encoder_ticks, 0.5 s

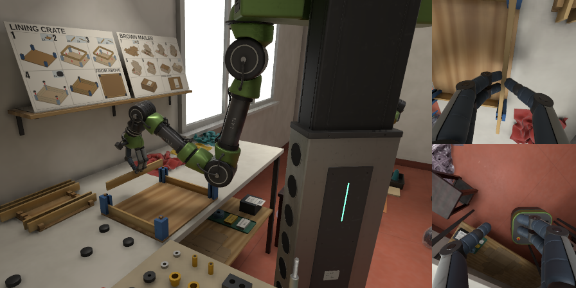R joints 51 -3 135 34 -105 141, 338 -446 146, 0 0 -100, -100 -9 0, 44, tips 0 -31 146, 12 30 146, -12 30 146. L joints 67 5 123 9 -94 167, 253 597 122, -6 -7 -100, 62 78 -9, 1, tips 0 9 144, 12 -10 146, -12 -10 146. Torso joints 579. Base. Camera -772 428 553, 94 -13 -31, -13 -99 2
2631,2015,3590,2430,857,3648,44,0,-31,146,12,30,146,-12,30,146,2814,2106,3444,2153,980,3952,1,0,9,144,12,-10,146,-12,-10,146,579,0,0,2048

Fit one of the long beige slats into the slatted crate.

2631,2015,3590,2430,857,3648,44,0,-31,146,12,30,147,-12,30,147,2817,2101,3426,2153,998,3953,0,0,-15,130,12,13,134,-12,12,135,579,0,0,2048
